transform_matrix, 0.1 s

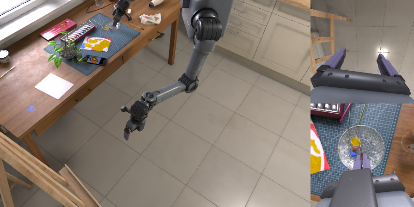R 497 -591 46, 39 -15 -91, -35 -94 0, 8. L 413 459 92, 15 -2 -99, -79 -60 -11, 94. Base. Camera 429 1268 1344, -10 -62 -78, -99 11 3
right matrix: 0.851 -0.354 0.389 0.497 -0.322 -0.935 -0.148 -0.591 0.416 0.001 -0.909 0.046; gripper: 0.008
left matrix: 0.593 -0.790 0.155 0.413 -0.797 -0.603 -0.023 0.459 0.112 -0.110 -0.988 0.092; gripper: 0.094
base: 0.000 0.000 0.000

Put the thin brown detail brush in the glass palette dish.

right matrix: 0.851 -0.355 0.388 0.496 -0.322 -0.935 -0.148 -0.591 0.416 0.001 -0.909 0.046; gripper: 0.017
